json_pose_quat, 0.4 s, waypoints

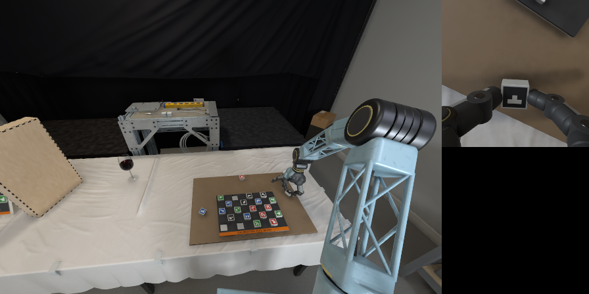R 707 -166 792, 0 0 -100, 80 60 0, 28, tips 0 -27 175, 30 112 167, 0 24 177, -30 113 167. Base. Head 5 35. Camera 28 210 1585, 81 6 -58, 8 -100 0
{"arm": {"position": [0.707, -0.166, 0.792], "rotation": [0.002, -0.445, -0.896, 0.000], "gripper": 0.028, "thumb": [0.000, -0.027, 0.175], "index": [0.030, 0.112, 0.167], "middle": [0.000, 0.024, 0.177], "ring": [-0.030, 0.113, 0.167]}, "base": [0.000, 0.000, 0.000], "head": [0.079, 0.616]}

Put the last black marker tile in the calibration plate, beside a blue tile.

{"arm": {"position": [0.694, -0.089, 0.823], "rotation": [0.003, -0.492, -0.870, 0.000], "gripper": 0.013, "thumb": [0.000, -0.012, 0.170], "index": [0.030, 0.099, 0.174], "middle": [0.000, -0.001, 0.168], "ring": [-0.030, 0.102, 0.173]}}
